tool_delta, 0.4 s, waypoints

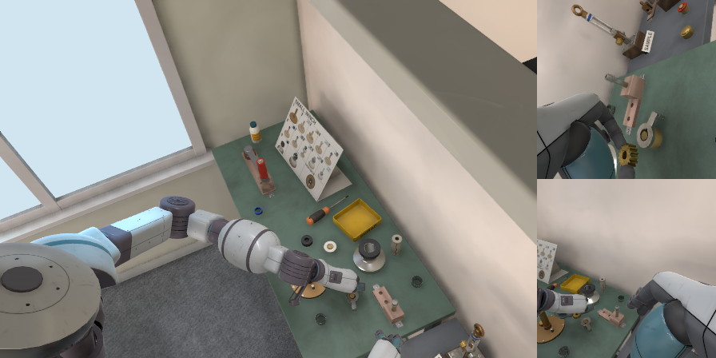R 51 1122 369, -30 88 37, 78 0 63, 119, tips 21 -14 152, 30 130 154, 6 130 155. L 39 1382 692, 13 88 45, -97 1 26, 13, tips 25 -34 133, 26 -80 135, 9 -55 79. Camera 1438, -11 77 63, 99 15 0

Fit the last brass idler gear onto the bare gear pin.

R500500500500500500500t500500500 L515588505486499477487t501496498i501505498m500500500
